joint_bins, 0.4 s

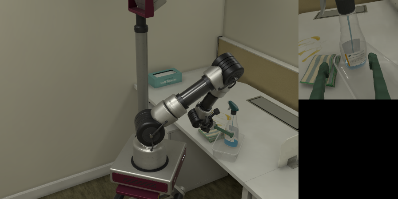R joints -25 50 36 145 13 -64 149, 309 415 107, 43 66 -62, 83 -55 0, 96. Torso joints 173. Camera 453 -1196 1142, -29 84 -47, 95 31 -3

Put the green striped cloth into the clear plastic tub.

64 141 146 98 231 94 142 255 128
